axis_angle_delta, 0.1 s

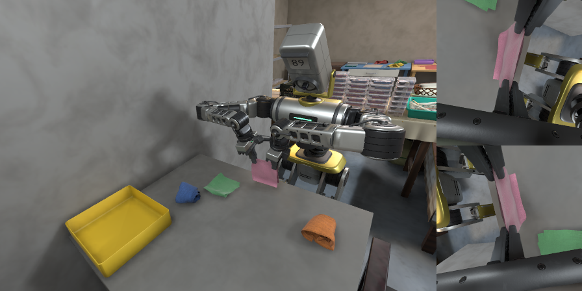R 261 -136 133, -26 17 -95, 97 8 -25, 3. L 254 -39 133, -23 -21 -95, -96 -8 25, 3. Base. Camera 943 330 637, -63 -63 -45, -68 73 -8

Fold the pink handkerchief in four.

right position: 1.6 0.0 -0.1; rotation: 0.11 -0.99 0.00 6.7; gripper: 0.3
left position: 1.6 0.2 -0.1; rotation: 0.11 -0.99 0.00 6.7; gripper: 0.4
base: 0.0 0.0 0.0
